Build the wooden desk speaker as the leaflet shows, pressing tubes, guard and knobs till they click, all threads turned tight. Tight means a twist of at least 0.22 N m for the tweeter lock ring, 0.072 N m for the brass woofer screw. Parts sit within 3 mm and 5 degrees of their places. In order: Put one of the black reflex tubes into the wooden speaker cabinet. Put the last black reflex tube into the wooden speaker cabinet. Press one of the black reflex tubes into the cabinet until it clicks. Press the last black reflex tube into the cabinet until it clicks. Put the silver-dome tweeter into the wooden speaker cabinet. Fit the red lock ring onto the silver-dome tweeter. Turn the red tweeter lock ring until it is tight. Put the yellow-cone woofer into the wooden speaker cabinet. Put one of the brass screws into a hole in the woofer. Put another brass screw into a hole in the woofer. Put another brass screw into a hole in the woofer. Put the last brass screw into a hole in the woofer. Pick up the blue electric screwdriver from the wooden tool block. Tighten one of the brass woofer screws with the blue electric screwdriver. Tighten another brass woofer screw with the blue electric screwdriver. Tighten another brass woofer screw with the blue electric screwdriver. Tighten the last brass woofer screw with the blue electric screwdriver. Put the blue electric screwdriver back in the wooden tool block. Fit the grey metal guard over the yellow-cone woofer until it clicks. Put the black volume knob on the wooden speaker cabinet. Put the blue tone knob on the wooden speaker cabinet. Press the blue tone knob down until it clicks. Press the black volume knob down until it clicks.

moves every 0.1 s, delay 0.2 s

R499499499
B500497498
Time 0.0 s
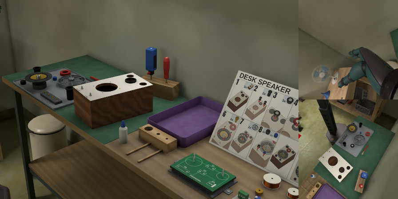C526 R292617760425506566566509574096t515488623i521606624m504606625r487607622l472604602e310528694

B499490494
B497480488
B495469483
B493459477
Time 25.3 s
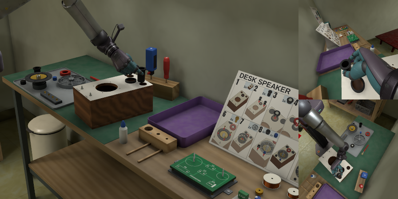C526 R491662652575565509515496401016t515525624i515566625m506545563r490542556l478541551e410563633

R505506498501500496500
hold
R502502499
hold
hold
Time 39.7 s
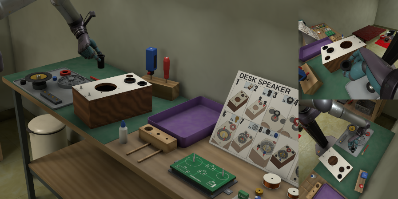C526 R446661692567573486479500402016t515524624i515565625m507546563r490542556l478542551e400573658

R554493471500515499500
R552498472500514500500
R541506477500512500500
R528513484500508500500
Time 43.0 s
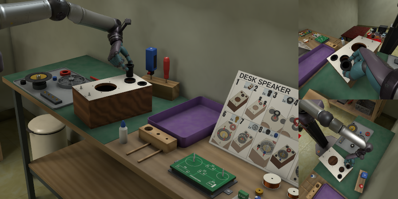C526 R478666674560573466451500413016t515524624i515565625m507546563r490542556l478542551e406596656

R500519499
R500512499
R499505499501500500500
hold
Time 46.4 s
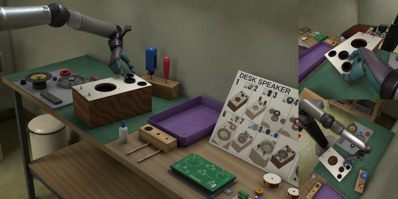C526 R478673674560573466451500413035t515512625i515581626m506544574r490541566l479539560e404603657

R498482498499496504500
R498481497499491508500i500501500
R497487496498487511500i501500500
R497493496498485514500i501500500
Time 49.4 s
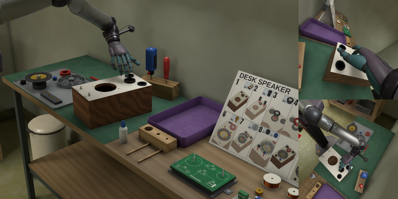C526 R474670673515598485533481408037t573582589i523636605m504631619r483607620l464574605e412579643

Rt497485511i491460526m499452521r501481512l501495503
Rt487472513i491429527m500411499r504434515l507460513
Rt474460508i495422514m501410467r507405483l516428492
Rt466457495i499448502m502443450r506424450l516433468
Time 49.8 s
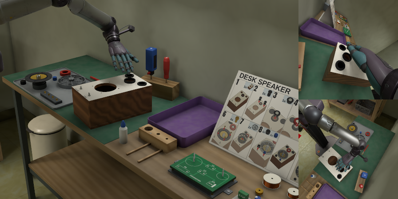C526 R474670673515598485533481408020t560597580i522629611m504635617r483637605l459615592e412579643

Rt476470493m502481464r504465450l519465457
Rt486483494l508493476
Rt494494498i500496499m500499496r500500493l501499492
R499500499t498498498i500496499l501500496
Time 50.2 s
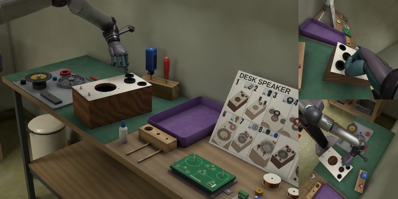C526 R474670673515598485533481408000t528550584i516555627m506544579r490540573l477540570e412579643

R499503498t498498499i501496499m500500499l500500497
R498506497
R498507497
R499507498
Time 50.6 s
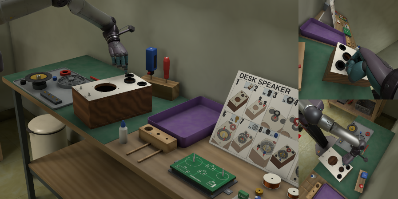C526 R474670673515598485533481408000t522545581i517550625m506543575r490540566l478539560e412579643

R499509499
R500512499
R499516500
R499520500
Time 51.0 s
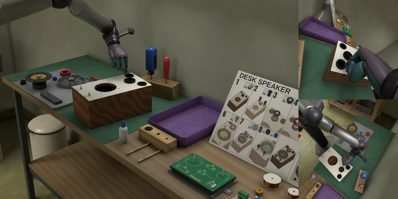C526 R473672672515598485533480408000t521544581i518548625m506543574r490540566l478538560e412581643

R499521500i499500500
R500519500
R499515500
R499510500i499501500
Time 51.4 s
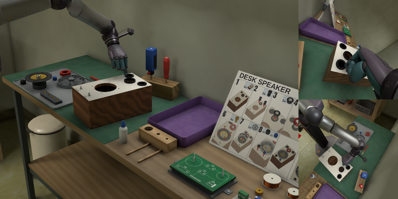C526 R473673672517597484533479408000t521544581i517547624m506543574r490540566l478538560e412583644

R499506500
R499503500i499502501
Ri500501500
Ri499503501
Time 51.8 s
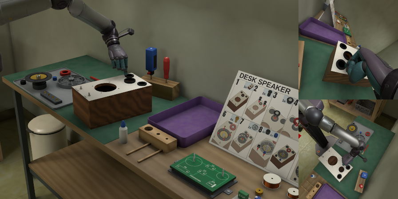C526 R474673672516597484533480408000t521544581i517547624m506543574r490540566l478538560e412582643

R499503499501500501500i500501500
Ri499500500
Ri500499500
R499502498i499502501
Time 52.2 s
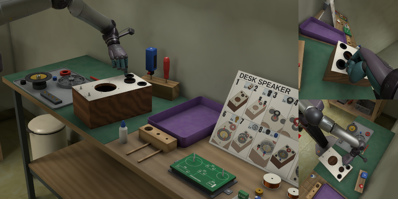C526 R474673673516598485533480408000t521544581i517549625m506543574r490540566l478538560e412582643

R502491494i500499500
R507480487i499500500
R517475472i500499500
R525480458500499500500
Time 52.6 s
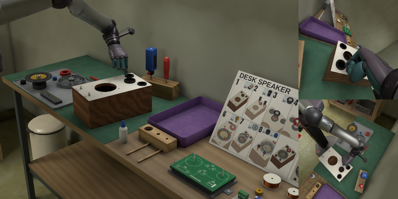C526 R474672672515598485533481408000t521544581i517549625m506543574r490540566l478538560e412581642

R530491451
R529500452
R522508463
R514513475
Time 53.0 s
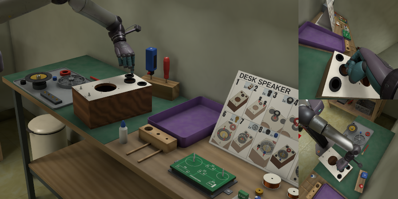C526 R481666660515598485534481408000t521544581i517548624m506543574r490540566l478538560e414575634

R507510488
R503505495
hold
hold
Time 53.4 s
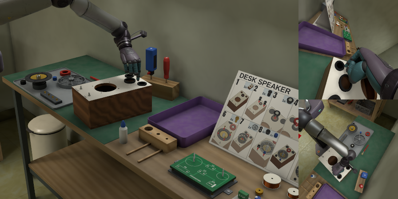C526 R488669650515598485534481408000t521544581i517548624m506543574r490540566l478538560e416577628

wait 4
R499503499
R499506499
R499508499
R499507500
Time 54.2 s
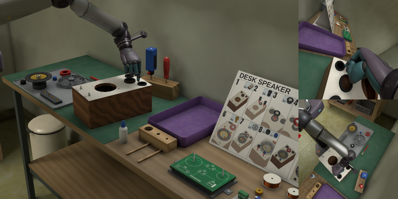C526 R488670650515598485534481408000t521544581i517548624m506543574r490540566l478538560e416577629

R499509500
R499512500
R499515499
R499519500
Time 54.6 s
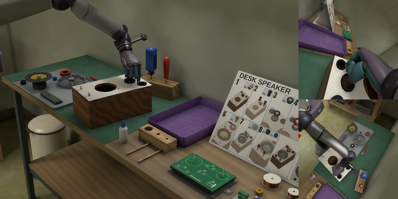C526 R488673650515598485534480408000t521544581i517547624m506543574r490540566l478538560e417579629

R499520500
hold
R498515501
R498510501i499503501
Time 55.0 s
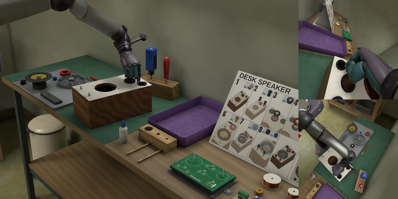C526 R489673649517597484533479408000t521544581i518546624m506543574r490540566l478538560e417581630

R498507501
R499504500i499503501
R499503499
hold
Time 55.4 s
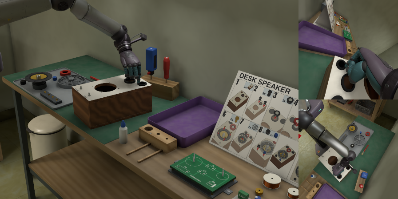C526 R488673650516597485534480408000t521544581i517547624m506543574r490540566l478538560e417580630

Ri500502501
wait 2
R499493499
R499483499
R499475499
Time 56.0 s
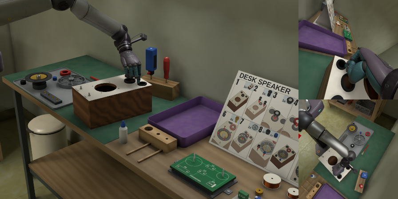C526 R488673650516598485534480408000t521544581i517548624m506543574r490540566l478538560e417580629

R498476499i499500500
R498484499
hold
hold
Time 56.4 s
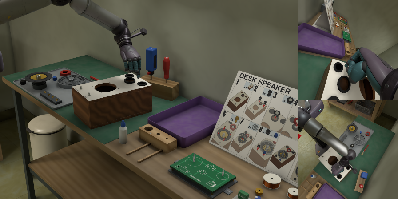C526 R488666650515598485534481408000t521544581i517548625m506543574r490540566l478538560e416575628

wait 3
Rt500501502i499503501
Rt499499517i498517504
Rt497482538i497537504
Rt495453540i498549499
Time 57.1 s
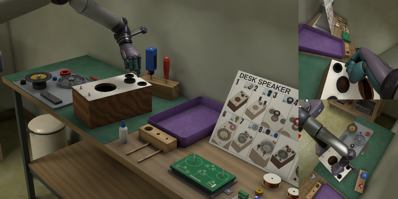C526 R488665650515598485534481408000t521544581i517549625m506543574r490540566l478538560e416574628

Rt496449526i500542496l501501499
hold
Rt499482498
hold
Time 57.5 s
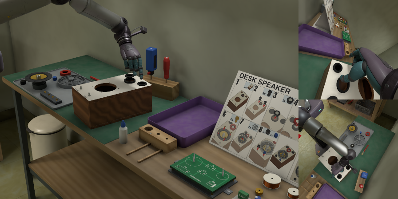C526 R488665650515598485534481408058t516499625i515601625m506543574r490540566l478539560e416574628

Rt500496499
hold
hold
hold
R491489504503496498500t500505501i500495501
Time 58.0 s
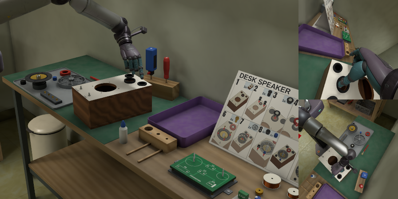C526 R488665650515598485534481408071t515488623i515604624m506543574r490540566l479539559e416574628

R481480509506493497500t500511501i500488501
R466479517508489495500t500512501i500488501
R454488523509487494500t500513500i500492499
R447500529510486494500t500512500i500492499
R445507531511486494500t500505500i500497500
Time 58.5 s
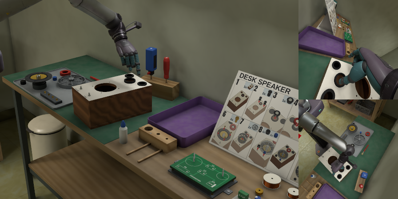C526 R483660653519598492540484410055t516498624i515592626m506543574r490540566l479539559e414565624

R445512530511486494500t500505500i500496500
R445514530511485494500t500506500i500495500
R445514530511485494500t500512500i501488500m500500497r500501498l500500498
R445515530510486494500t500503500i500497500m500501500r500501500l501500500
